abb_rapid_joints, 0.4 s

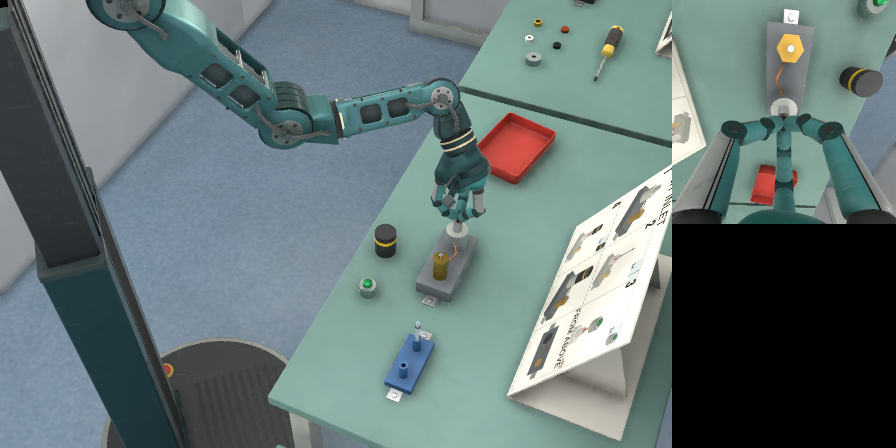R joints 6 29 66 -36 -76 -115, 561 -117 121, 0 0 -100, -36 93 0, 3, tips 0 -10 151, 8 4 151, -9 5 151. Torso joints 834. Base. Camera 85 -1066 1272, 16 65 -75, 95 -30 -5
MoveAbsJ [6.5,28.5,66.3,-35.6,-76.4,-115.0], vmax, fine, tool0;
g_MoveTo 2.5;
Set_thumb [0.0,-9.8,151.0];
Set_index [7.7,4.5,150.9];
Set_middle [-8.6,5.0,150.6];
Set_torso [833.5];
Set_base [0.0,0.0,0.0];

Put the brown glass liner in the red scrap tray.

MoveAbsJ [6.4,29.0,76.1,-34.7,-84.9,-120.7], vmax, fine, tool0;
g_MoveTo 0.0;
Set_thumb [0.0,-6.5,149.8];
Set_index [2.4,0.8,147.5];
Set_middle [-4.4,2.9,148.5];
Set_base [-0.1,0.0,0.0];
